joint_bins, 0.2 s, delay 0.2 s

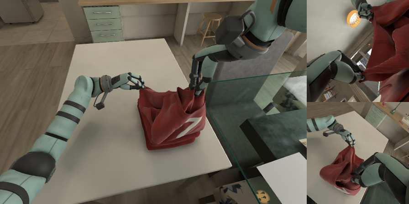R joints 101 80 -51 131 135 -103 109, 390 -140 287, -28 18 -94, 96 13 -26, 0, tips 12 34 104, 19 39 105, 3 40 105. L joints 55 17 -16 66 140 -77 -59, 578 -32 128, 1 -85 -52, 0 52 -85, 0, tips 12 -34 105, 18 -40 105, 3 -40 105. Torso joints 174. Base. Head -8 38. Camera 191 -13 504, 63 -11 -77, -14 -99 3

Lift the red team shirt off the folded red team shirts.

128 127 127 127 126 128 128 0 128 128 128 128 128 128 128 128 128 127 127 129 131 129 130 129 0 128 128 128 128 128 128 128 128 128 128 128 128 128 128 128
